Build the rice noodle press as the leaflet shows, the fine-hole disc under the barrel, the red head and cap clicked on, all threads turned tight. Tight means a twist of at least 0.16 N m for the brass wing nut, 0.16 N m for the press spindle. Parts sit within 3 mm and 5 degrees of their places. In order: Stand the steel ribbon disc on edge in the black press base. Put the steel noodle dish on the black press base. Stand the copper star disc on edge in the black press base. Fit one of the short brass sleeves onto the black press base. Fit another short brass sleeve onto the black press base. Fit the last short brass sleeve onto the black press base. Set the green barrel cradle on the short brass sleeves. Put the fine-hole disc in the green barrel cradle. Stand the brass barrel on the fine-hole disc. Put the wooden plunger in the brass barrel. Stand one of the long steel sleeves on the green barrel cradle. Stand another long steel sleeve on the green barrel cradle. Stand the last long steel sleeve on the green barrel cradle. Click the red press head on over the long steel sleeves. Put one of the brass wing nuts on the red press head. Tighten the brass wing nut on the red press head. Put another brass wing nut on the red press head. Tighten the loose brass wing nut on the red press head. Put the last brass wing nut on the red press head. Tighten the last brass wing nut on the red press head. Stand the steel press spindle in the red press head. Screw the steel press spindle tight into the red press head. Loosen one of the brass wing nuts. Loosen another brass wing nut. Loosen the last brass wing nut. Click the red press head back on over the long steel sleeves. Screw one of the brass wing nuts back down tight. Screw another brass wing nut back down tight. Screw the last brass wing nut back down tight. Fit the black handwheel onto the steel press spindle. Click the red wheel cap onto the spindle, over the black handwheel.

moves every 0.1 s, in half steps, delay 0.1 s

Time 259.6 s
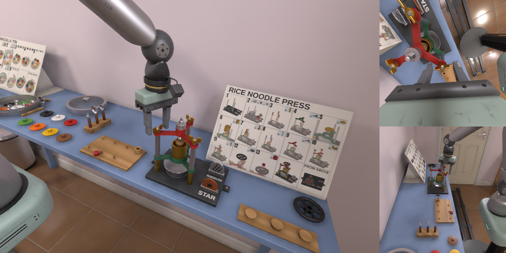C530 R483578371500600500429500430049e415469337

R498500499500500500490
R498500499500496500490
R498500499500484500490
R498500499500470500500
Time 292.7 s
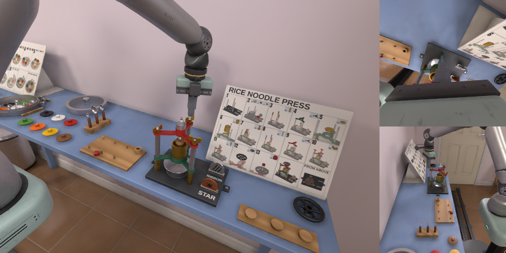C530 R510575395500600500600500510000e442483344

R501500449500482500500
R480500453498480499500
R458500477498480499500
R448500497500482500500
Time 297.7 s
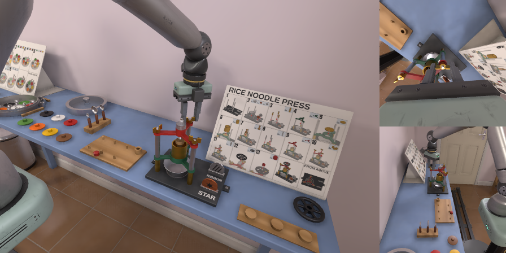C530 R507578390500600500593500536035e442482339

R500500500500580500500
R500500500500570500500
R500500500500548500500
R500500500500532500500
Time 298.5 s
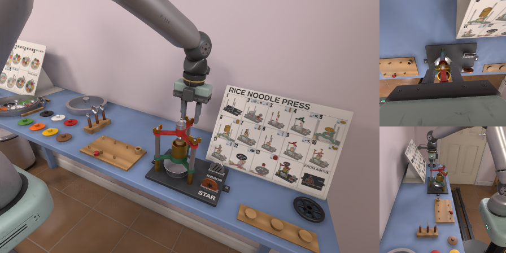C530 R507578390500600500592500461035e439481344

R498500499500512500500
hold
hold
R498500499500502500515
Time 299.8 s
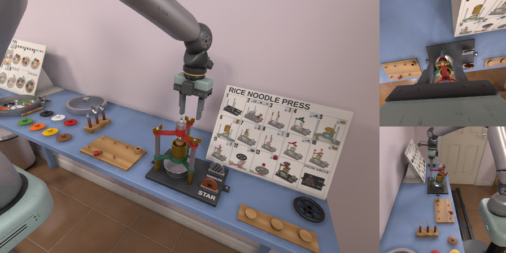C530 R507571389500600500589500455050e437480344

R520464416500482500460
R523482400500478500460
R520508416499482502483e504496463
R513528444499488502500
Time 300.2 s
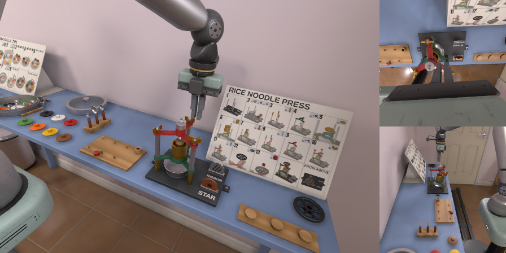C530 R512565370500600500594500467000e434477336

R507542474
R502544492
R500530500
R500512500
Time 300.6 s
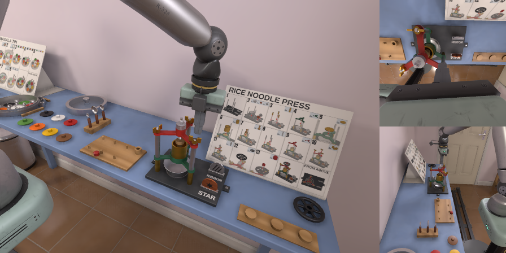C530 R513574365499600500596501471000e437478333

R500502500
hold
hold
hold
R517500484501492498500
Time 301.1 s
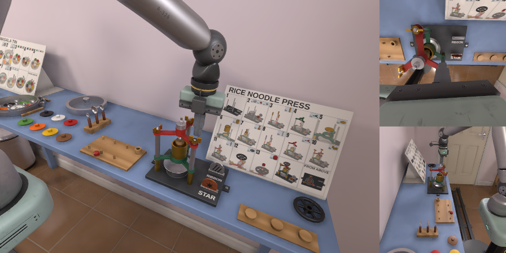C530 R513575365500600500596500471000e437478333

R528500465501482498500
R516500451500480500500
R491500453500480500500
R470500461498480499500
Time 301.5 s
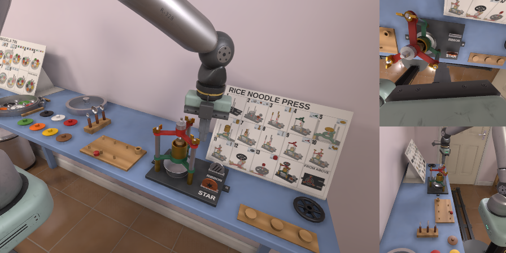C530 R516575358500600501598500483000e439479331

R454500479498480499500
R453500509500482500500
R459500529499482502500
R481500547499480502500
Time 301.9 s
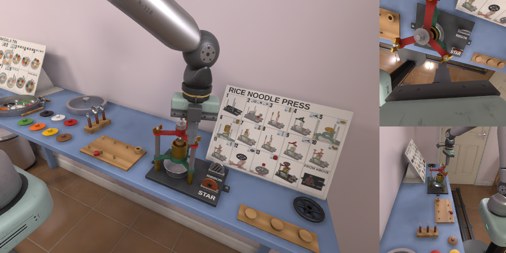C530 R507575356501600500600499497000e432475328

R504500551500480500500
R529500541500480500500
R545500523500480500500
R550500495503480499500
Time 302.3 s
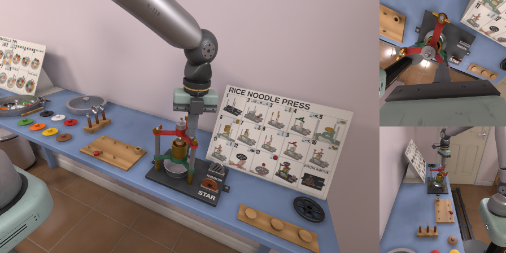C530 R509575365500600499599500513000e434476331

R544500470502480501500
R521502454500482500500
R498502450499482497500
R472500457501480498500
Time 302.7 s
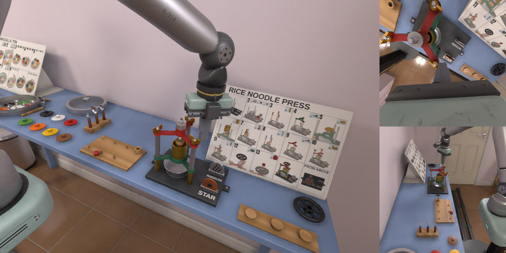C530 R516575359500600500596500527000e440479329

R453500476500480500500
R451500500497480501500
R457500525499480502500
R479500546499480502500
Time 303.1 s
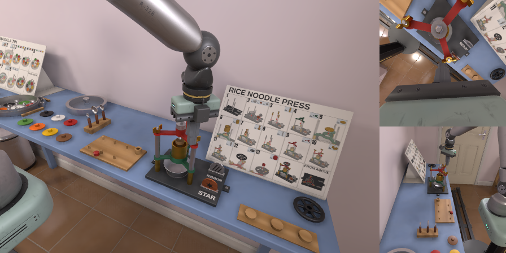C530 R507575356501600500591499541000e433475326

R500500554500480500500
R525500543500482500500
R543502521500482500500
R549502500500480500500
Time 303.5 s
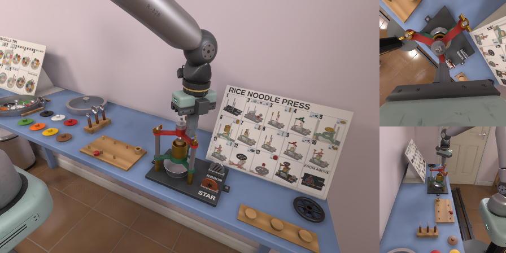C530 R509575364500600500584500554000e435476329

R543500475500480500500
R524500456501480498500
R503500448501482498500
R475500457500482500500
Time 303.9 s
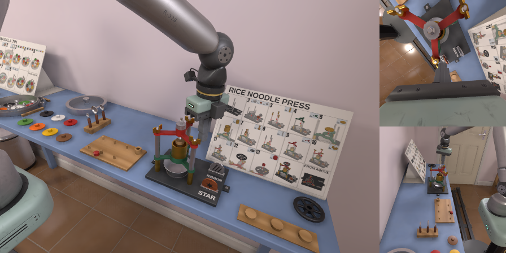C530 R516575359500600500575500566000e440479327

R457500471500480500500
R450500498500480500500
R455500524499480502500
R474502543499480502500
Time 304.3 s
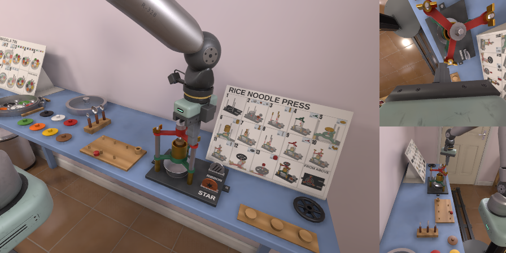C530 R508575355501600501564499577000e434475324

R497500552500480500500e516508508
R524500545500480500500
R542500530502482501500
R548502501502482501500
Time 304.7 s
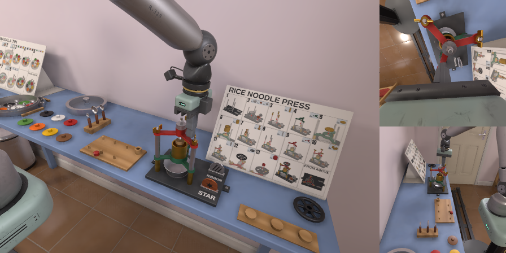C530 R509575365500600500552500586000e436477326

R545502476501480498500
R528500458501480498500
R504500451500480500500
R479500454500482500500
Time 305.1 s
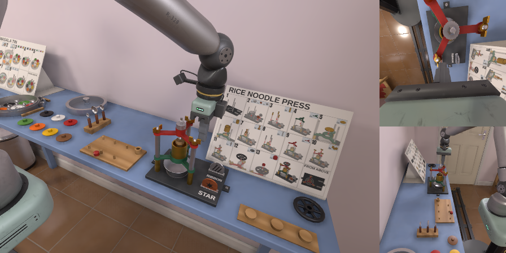C530 R516575360500600501538499592000e442480324

R468500464500482500500
R496500488
R533500504
R534502506
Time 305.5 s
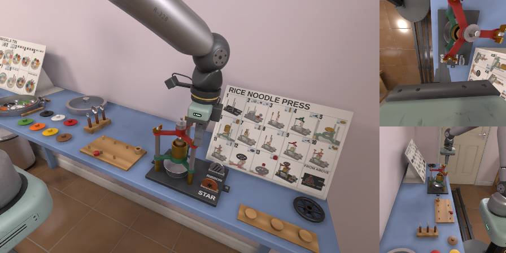C530 R514575354500600501529499596000e438478320

hold
R500498500
hold
R500500500498500499540
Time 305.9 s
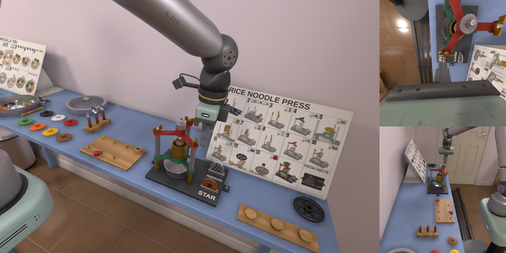C530 R517576355500600501529500596000e442480321

R500500500498500499540
R500500500500500500540
R501500498500500500540
R500500500500500500540
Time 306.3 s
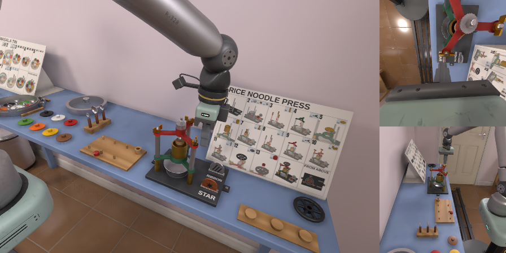C530 R517576355500600500529500596000e442480321

R499500502500500500540
R500500500500500500522
hold
R499500502
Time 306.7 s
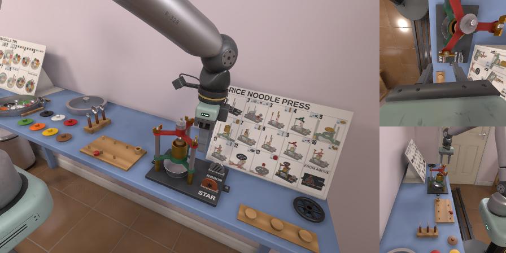C530 R517575355500600500529500596050e442480321

R489504507
R478506517
R473508521
R473510521
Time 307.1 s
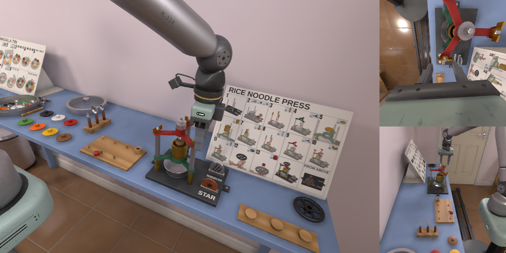C530 R514576357500600500529500596050e441479322

R484506514
R493502508
hold
hold
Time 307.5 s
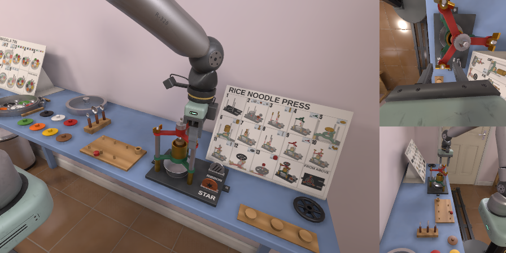C530 R511578360500600500529500596050e439478323

hold
R500500500500500500460
R500500500500500500460
R500500500500500500464
hold
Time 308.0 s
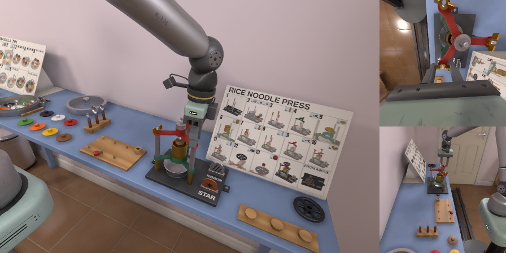C530 R511578360500600500529500596035e439478323

R500500500500518500500
R500500500500550500500
R500500500500574500500
R500500500500580500500
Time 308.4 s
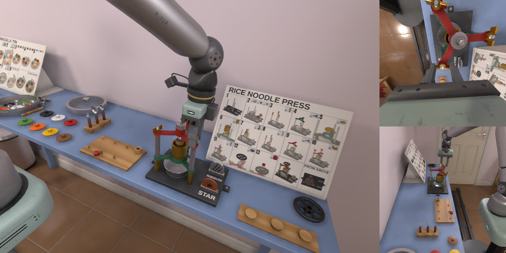C530 R511578360500600500545500589035e439478324

R500500500500580500500
R500500500500582500500
R500500500500570500500
R500498500500548500500
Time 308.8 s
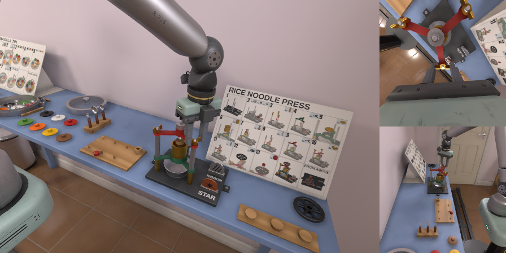C530 R511578360500600500589500547035e437477328

R500498500500532500500
R500498500500528500500
R500498500500530500500
R500498500500530500500
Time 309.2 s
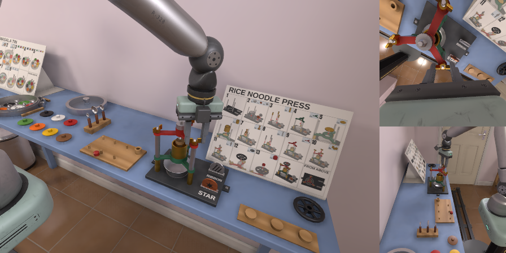C530 R511578360500600500598500519035e437477329

R500498500498522499500
hold
R500500500500506500500
hold
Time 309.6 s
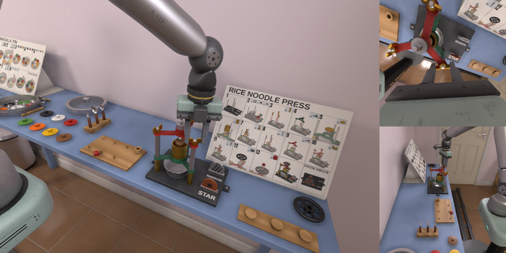C530 R511578360500600500600500505035e436477330

hold
R500500500500502500515
hold
hold
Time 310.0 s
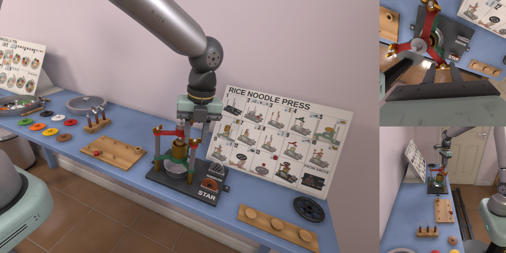C530 R511578360500600500600500505040e436477330

hold
hold
hold
R500474500
R500448500
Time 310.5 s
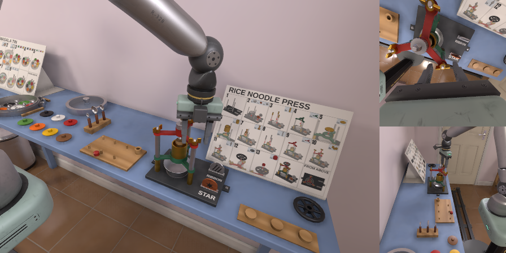C530 R511578360500600500600500504050e436477330

R498444499
R500456500
R500474500
R500492500
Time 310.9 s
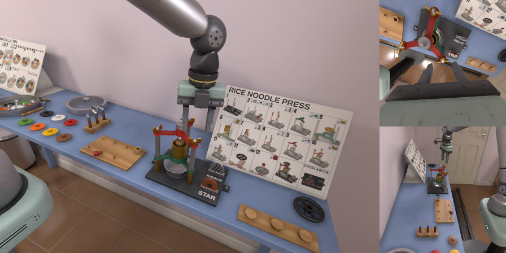C530 R511567360500600500600500504050e432475330

hold
hold
B500499500
B500492500
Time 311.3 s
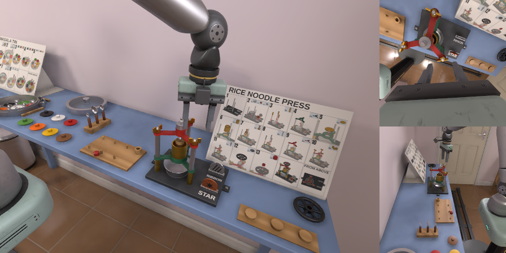C530 R511566360500600500600500504050e432475329

B500480500
B501466500
B501453500
B501445500
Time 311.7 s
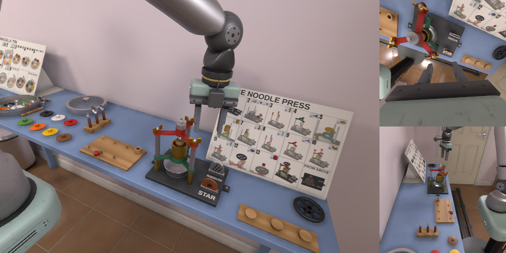C530 R521566356500600500600500504050e439475326

B501441499
B501442499
B501447500
B501454500
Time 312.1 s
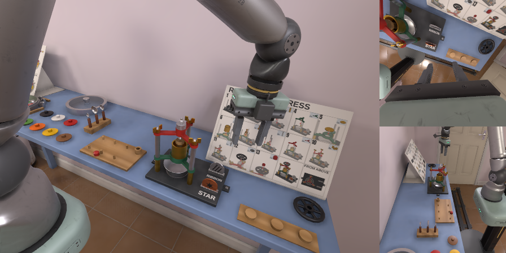C530 R545566345500600500600500504050e463475317

B501465500
B500478500
hold
hold
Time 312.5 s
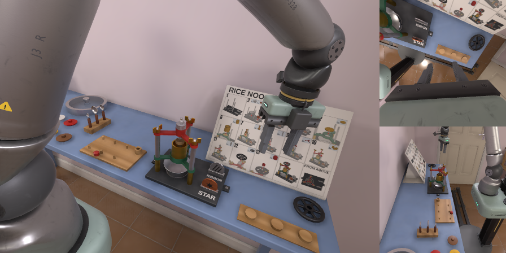C530 R557566340500600500600500504050e478475310

hold
hold
hold
hold
R504488500500504500500
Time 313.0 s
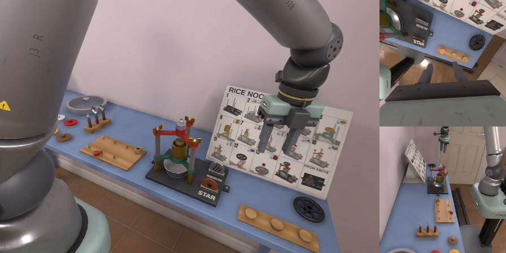C530 R556566340500600500600500504050e477475310

R513484501500510500500
R536510503500526500500
R558546505500542500540
R576572506500554500540
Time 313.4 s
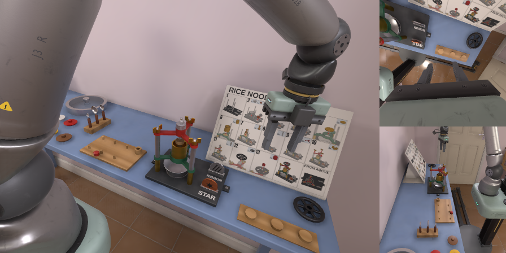C530 R560565340500600500600500493050e480476311

R583582506500562500540
R586588508500566500517
R586590508501566498500
R587588506499564497500
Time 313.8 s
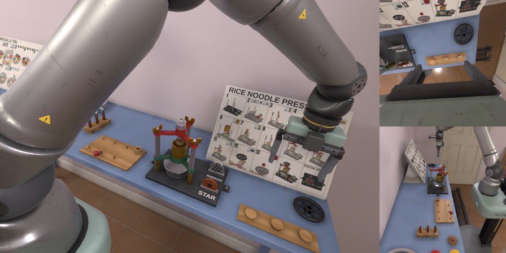C530 R578582342499600500587501450107e498490317

R587588506499564497500
R585588507501562498500
R577584504501558498500
R553572504501540498500
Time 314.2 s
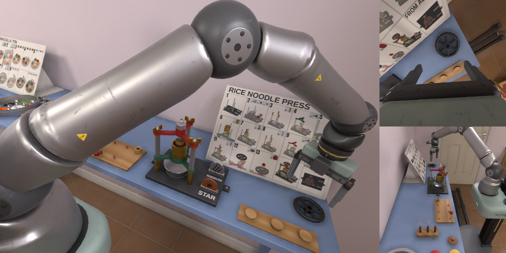C530 R597602343499600500554500416107e515511324

R526554504501520498500
R509530501
hold
R500502500
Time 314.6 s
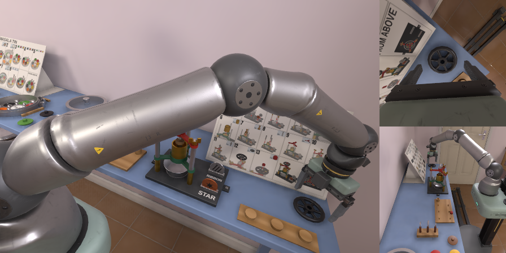C530 R604614344500600500536500407107e521524326

hold
hold
hold
R502504501500512500500
R500512500500524500500
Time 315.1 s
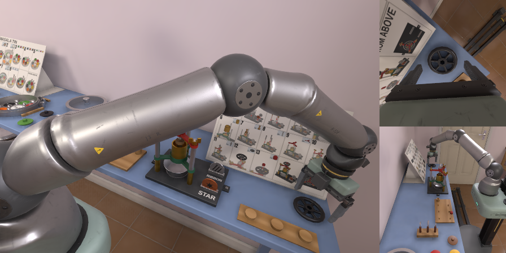C530 R604614344500600500535500406107e521524326

R500526500500522500500
R500536500500512500500
R500532500
R500520500
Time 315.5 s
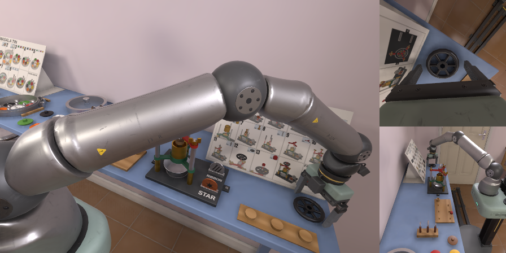C530 R604620344500600500522500403107e522527327

R500510500
R500504500
hold
R500500500500500500460
R500500500500500500460
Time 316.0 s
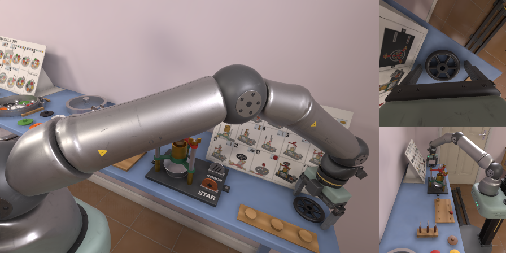C530 R604622344500600500522500403107e523528327

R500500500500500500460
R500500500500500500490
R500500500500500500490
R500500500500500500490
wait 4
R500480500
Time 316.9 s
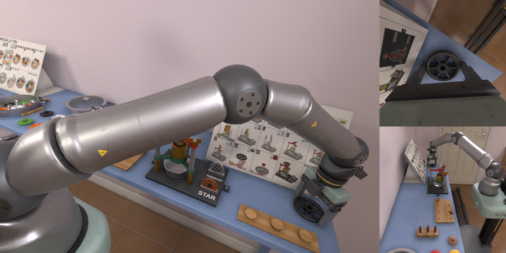C530 R604622344500600500522500403088e523528327

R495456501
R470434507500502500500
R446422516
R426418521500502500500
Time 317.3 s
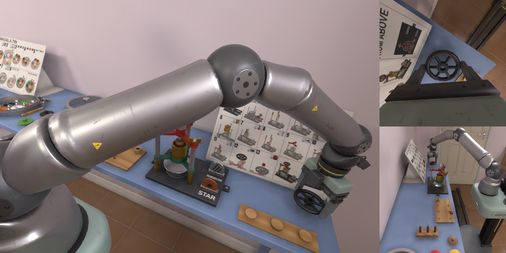C530 R600612345500600500521500402089e519521327

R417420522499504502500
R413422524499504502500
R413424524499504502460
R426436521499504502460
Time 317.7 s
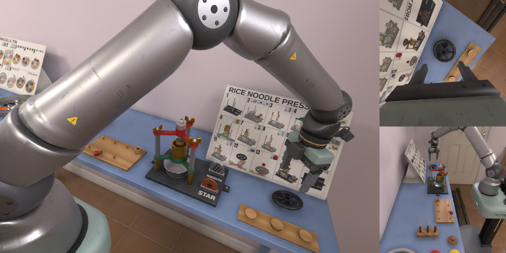C530 R582594350501600500519500402078e504499329

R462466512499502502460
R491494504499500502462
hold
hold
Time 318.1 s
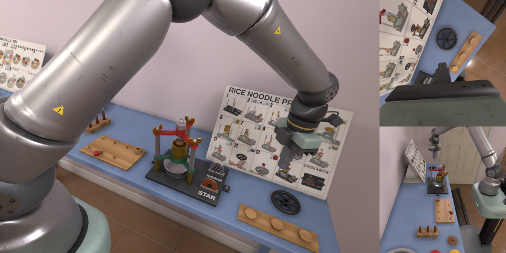C530 R575588352500600500518500402000e496491329

R500502500500500500540
R508514498500500500540
R519528495500502500540
R536552491500504500540
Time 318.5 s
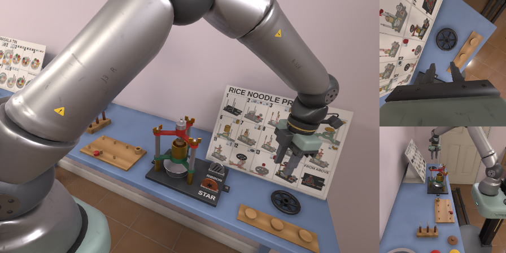C530 R576590352500600500518499402046e497492329

R544574489500504500540
R547582489502504501531
R541578490
R527564493501502498500
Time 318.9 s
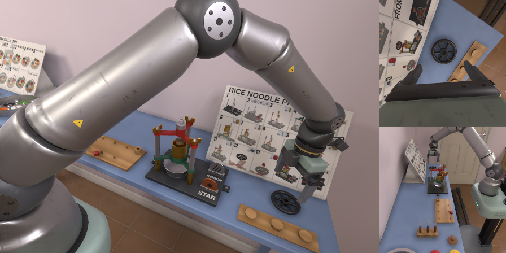C530 R585605349499600500515500401107e507502330

R511546497
R503522499
R501508498
R500502500
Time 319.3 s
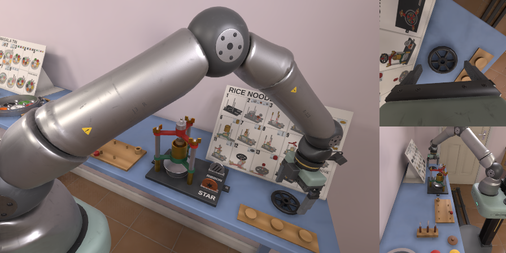C530 R588614349500600500514500401107e512509331

hold
hold
hold
R500520500500504500500
R502538501499508502500
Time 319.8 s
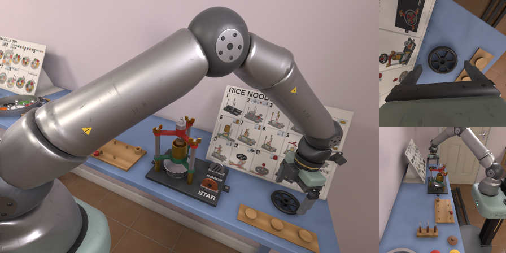C530 R588614349500600500514500401107e512509331

R502540501
R500528500500502500500
R498514499
hold
